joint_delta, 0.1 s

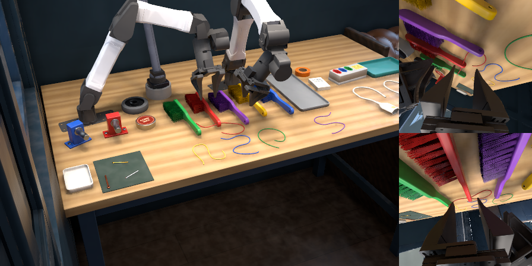R joints 74 32 75 68 123 83, 234 92 927, 55 -9 -83, 18 98 1, 48. L joints 12 21 87 83 59 -78, 353 185 945, -27 -47 -84, 96 -2 -29, 42. Camera 1424 -557 1647, -75 38 -54, 47 88 -2

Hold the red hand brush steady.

L508506495501500484500
